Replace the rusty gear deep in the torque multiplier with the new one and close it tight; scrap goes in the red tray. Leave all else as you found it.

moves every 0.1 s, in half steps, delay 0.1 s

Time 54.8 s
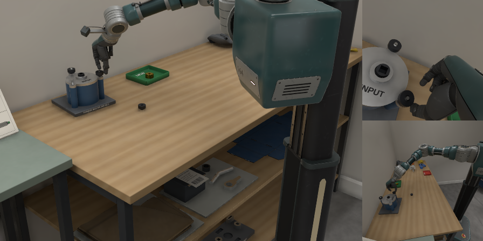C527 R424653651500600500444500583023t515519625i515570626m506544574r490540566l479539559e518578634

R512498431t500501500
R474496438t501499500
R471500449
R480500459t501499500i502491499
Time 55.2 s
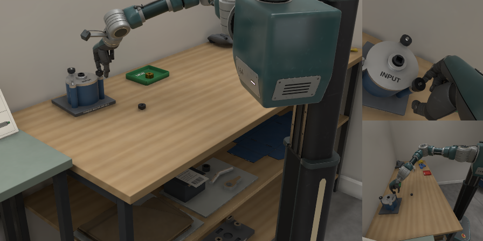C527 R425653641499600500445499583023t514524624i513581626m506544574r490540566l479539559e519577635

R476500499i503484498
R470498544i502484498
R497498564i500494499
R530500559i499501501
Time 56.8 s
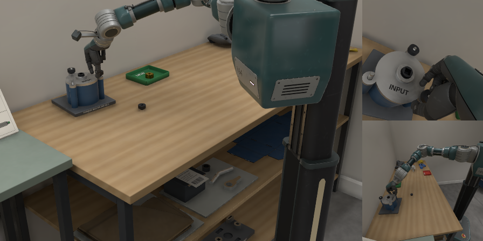C527 R419653643500600500443500583017t515523624i515567625m506544574r490540566l479539559e512577633

R534498547
R521500537t494506499i499503500
R527500496t495512499
R535500448t498509499
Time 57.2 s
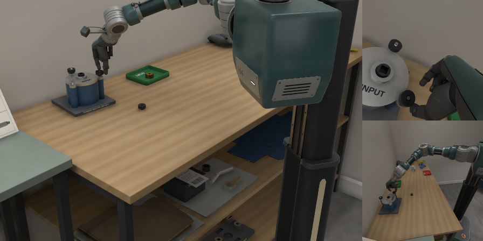C527 R424653651500600500444500583021t515520625i515569625m506544574r490540566l479539559e517576634

R512496431t500503500i500501501
R474496438t501499500
R471500449
R482500459t501498500i502491499
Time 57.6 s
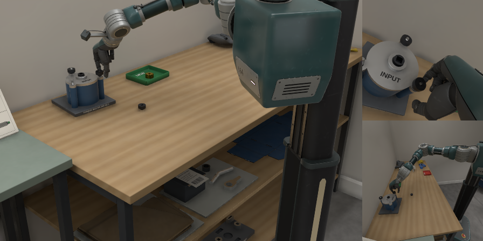C527 R425653641499600501445499583023t514525624i513581626m506544574r490540566l479539559e518576635

R478500499i502484498
R468498544i501484498
R495498564i500494499
R530500559i500501500
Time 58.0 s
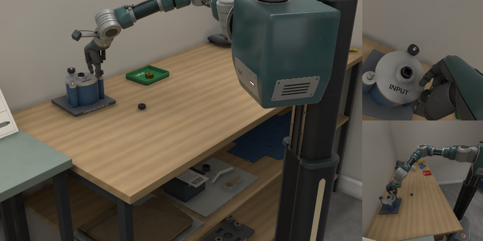C527 R419653643500600500444500583017t515523624i515567625m506544574r490540566l479539559e512577633

R532498549i500503501
R519498539
R514500500t496512499
R516500458t499510499
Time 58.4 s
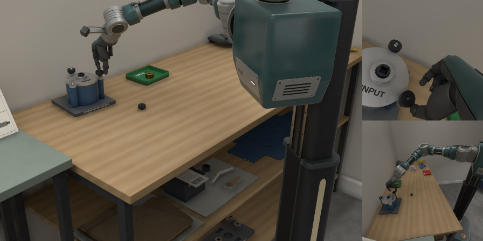C527 R424653651500600500444500583024t515518625i516570625m506544574r490540566l479539559e517576634

R507496452t500503500
R490496470t501499500
R488500486
Rt501498500
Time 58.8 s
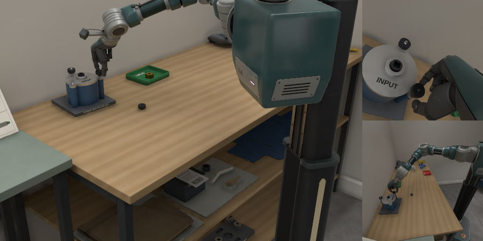C527 R424653644500600500444500583017t514525624i516570626m506544574r490540566l479539559e517576634

hold
hold
Rt500502500i499497500
Rt500505500i499495500
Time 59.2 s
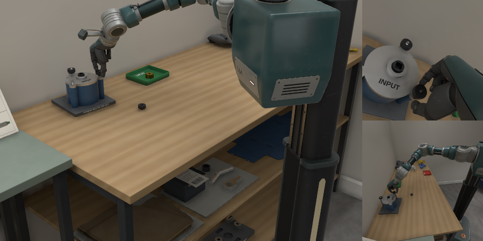C527 R424653644500600500444500583018t515524624i516570626m506544574r490540566l479539559e516576634

Ri500494500
Rt500504500i500499499
Rt500499500i500497499
Rt500506498i501490497m500500499r500500499l500500499
Rt501514496i502482495m500500497r500500497l500500498
Rt502519494i504477493l501500497
Rm500500497r500500497
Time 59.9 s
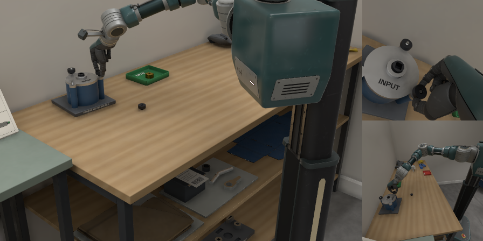C527 R423653644500600500444500583012t515528624i515566625m506544573r490540565l479539559e516576634

Ri503479493m500500497r500500497l501500497
Rm500500497r500500497
Rm500500497r500500497l500500498
Rm500500497r500500497l500500498
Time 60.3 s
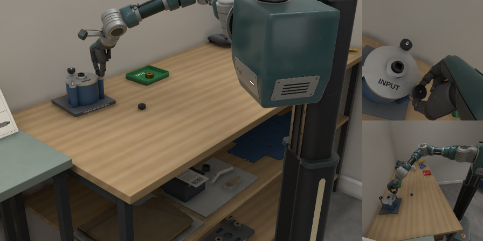C527 R423653644500600500444500583011t515529624i515565625m506544569r490540561l479539555e516576634

R505496497500496500500
R505496497500478500500m500500497r500501497l500501498
R504496499500458500500
R503494496500448500500m500500497
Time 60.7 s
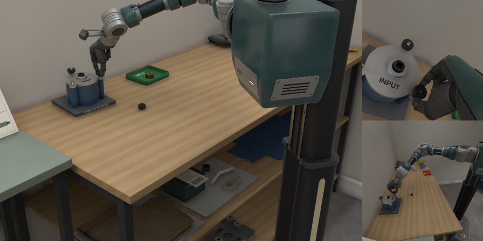C527 R423653644500600500441500581011t516529624i515565625m506544567r491540559l479539553e518576634

R503492496500448500500t500518495m500501498r499501499l500501499
R503494496500446500500
R504492499500450500500
R502478498500468502500r500502499l500501499
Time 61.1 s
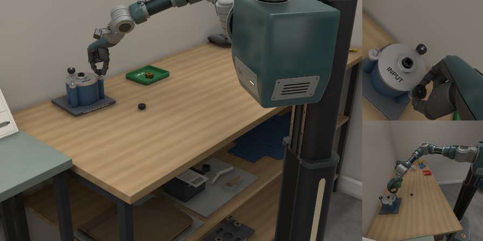C527 R424653644501600500413500550011t516529624i515566625m506545563r490541557l478541551e523574635

R505460497
R505450497
R505452497
R514466490500502500500
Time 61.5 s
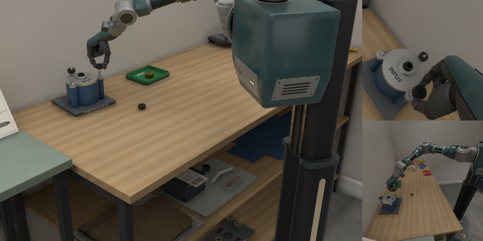C527 R424646644500600500407500537011t516529624i515565625m506545563r490543556l478542551e526572635

R527486480500508500500e522500501
R547508464500518500500e534500501
R565528455500530500500
R569546451500534500500
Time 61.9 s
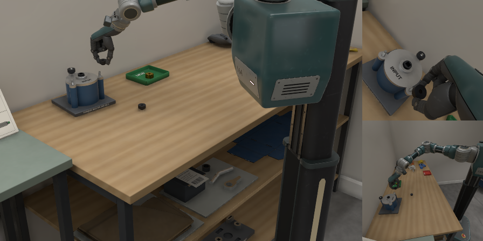C527 R429643640500600500410500543011t516529624i515565625m506545563r490543556l478542551e532571636

R565560453500536500500
R561570456498538500500
R556574459498538500500
R550578463500536500500
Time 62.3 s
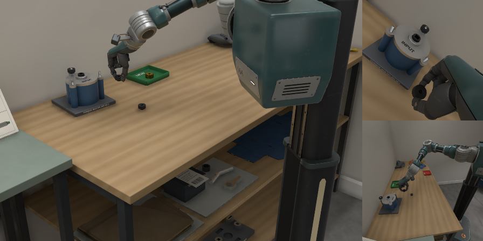C527 R444655630500600500425500566011t516529624i515565625m506545563r490543556l478542551e536571635

R541580469500534500500
R525576479500524500500
R511568491500512500500
R504550499500506498500
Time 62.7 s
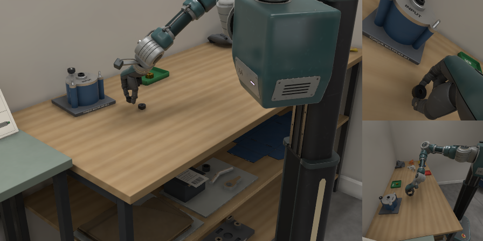C527 R452672624499600500442500581011t516529624i515565625m506545563r490543556l478542551e526574635

R502528498
R501510496500500500500
R500502498
hold
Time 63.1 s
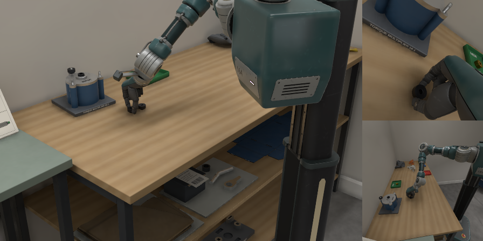C527 R453679624500600500444500583011t516529624i515565625m506545563r490543556l478542551e520576635

hold
Rt500514496i503484495
R502500498t500505499i501495499
Rt500499500i500501500
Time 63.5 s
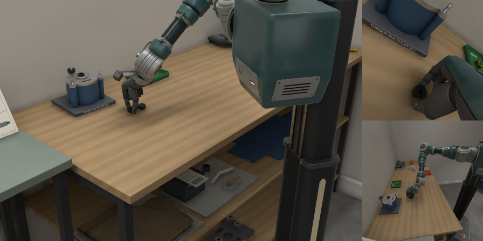C527 R453680624500600500444500583012t516528624i515565625m506545563r490543556l478542551e520576635

Rt500499500i500501500
Rt500498500i500502500
Rt500498500i500502500
Rt500494500i500506500m500500502r500499501l500499501
Rt500488500i500513500m500499505r500499502l501497503
Rt500487500i500514500m500500506r500498506l500499504
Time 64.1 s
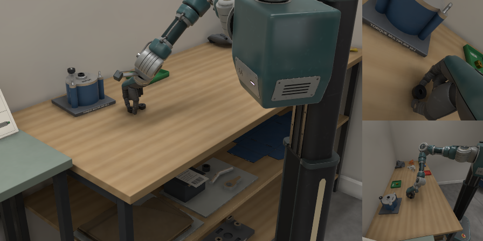C527 R453680624500600500444500583016t516525624i515568625m506545563r490543556l478542551e520576635

Rt499489500i500511500m500500506r500499504l500499503
Ri500506500m500500506l500500506
Rr500498503l501499504
Rt500509500i500495500r500499505l501500504
